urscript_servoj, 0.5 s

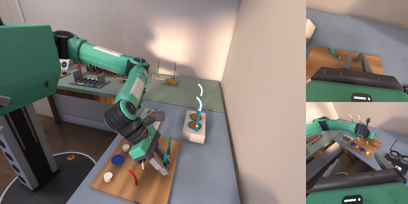R joints 29 49 3 141 -90 82 6, 434 -204 266, 44 73 -53, 84 -55 -5, 110. L joints 77 14 -87 84 -144 81 83, 738 4 49, 66 9 -74, 15 -99 1, 30. Torso joints 547. Base. Camera 839 -321 456, -37 80 -48, 90 43 2
servoj([0.5140, 0.8592, 0.0545, 2.4634, -1.5626, 1.4398, 0.1070]) # right
rq_move(0) # right
servoj([1.3441, 0.2437, -1.5196, 1.4721, -2.5154, 1.4134, 1.4464]) # left
rq_move(186) # left
set_torso([0.547])
set_base([0.000, 0.000, 0.0000])

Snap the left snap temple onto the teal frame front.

servoj([1.3437, 0.2435, -1.5199, 1.4706, -2.5151, 1.4130, 1.4449]) # left
rq_move(254) # left
